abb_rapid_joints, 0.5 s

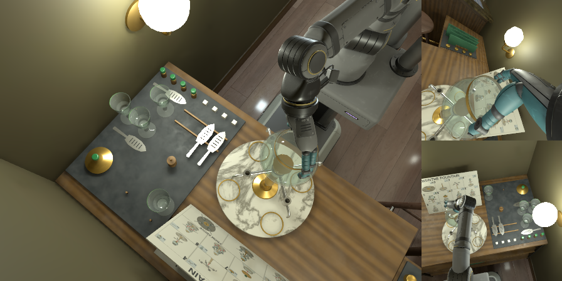R joints -19 10 -32 86 39 70 -69, 501 23 420, -1 -1 -100, 67 74 -1, 81, tips 13 -19 99, 18 97 99, 3 97 101. Torso joints 586. Base. Camera 779 0 1044, -27 -21 -94, -60 80 0
MoveAbsJ [-18.6,10.3,-32.2,85.8,39.1,69.8,-69.0], vmax, fine, tool0;
g_MoveTo 80.6;
Set_thumb [13.0,-18.6,99.0];
Set_index [17.8,97.4,99.5];
Set_middle [3.3,97.2,100.9];
Set_torso [586.1];
Set_base [0.0,0.0,0.0];

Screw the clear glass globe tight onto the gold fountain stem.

MoveAbsJ [-4.7,30.2,-25.5,59.2,48.4,103.3,-102.8], vmax, fine, tool0;
g_MoveTo 72.9;
Set_thumb [12.1,-13.0,101.9];
Set_index [17.7,84.0,104.7];
Set_middle [3.4,79.4,105.3];
Set_base [0.0,-0.1,0.0];
